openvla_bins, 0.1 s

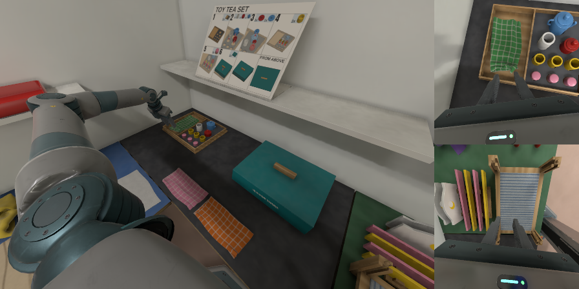R 516 332 225, -2 73 68, -77 42 -48, 36. L -298 -129 936, 17 44 88, 91 29 -31, 42. Base. Head 38 42. Camera 1379, 0 -74 -67

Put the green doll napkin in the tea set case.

128 128 128 128 128 128 71 128 128 128 127 128 128 84 128 128 128 128 128
